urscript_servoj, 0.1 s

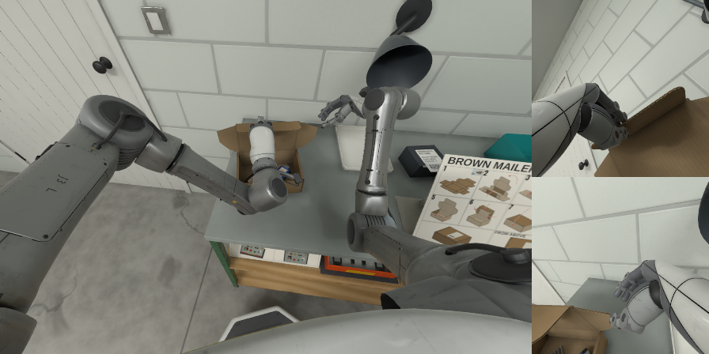R joints 28 15 24 109 36 -93 33, 674 -353 1001, 22 65 -73, 95 -32 0, 30, tips 15 28 134, 26 73 135, 7 74 135, -11 44 72. L joints 87 11 -119 96 -12 -109 133, 644 -126 1025, 91 -6 -42, -41 3 -91, 0, tips 17 -43 133, 27 -57 136, 9 -57 135, -11 -47 61. Torso joints 749. Base. Head -13 51. Camera 129 -20 1442, 61 -14 -78, -23 -97 0
servoj([0.4894, 0.2577, 0.4197, 1.9088, 0.6346, -1.6190, 0.5730]) # right
rq_move(182) # right
set_thumb([0.015, 0.028, 0.134]) # right
set_index([0.026, 0.073, 0.135]) # right
set_middle([0.007, 0.074, 0.135]) # right
set_ring([-0.011, 0.044, 0.072]) # right
servoj([1.5147, 0.1969, -2.0752, 1.6789, -0.2123, -1.9030, 2.3252]) # left
rq_move(255) # left
set_thumb([0.017, -0.043, 0.133]) # left
set_index([0.027, -0.057, 0.136]) # left
set_middle([0.009, -0.057, 0.135]) # left
set_ring([-0.011, -0.047, 0.061]) # left
set_torso([0.749])
set_base([0.000, 0.000, 0.0000])
set_head([-0.2282, 0.8899])

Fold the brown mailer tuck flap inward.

servoj([0.4912, 0.2587, 0.4198, 1.9063, 0.6353, -1.6194, 0.5732]) # right
rq_move(183) # right
set_index([0.026, 0.074, 0.136]) # right
servoj([1.4332, 0.1444, -2.1205, 1.5302, -0.3553, -1.9547, 2.3347]) # left
set_thumb([0.020, -0.067, 0.122]) # left
set_index([0.022, -0.042, 0.130]) # left
set_middle([0.006, -0.043, 0.128]) # left
set_torso([0.748])
set_base([0.000, 0.000, 0.0003])
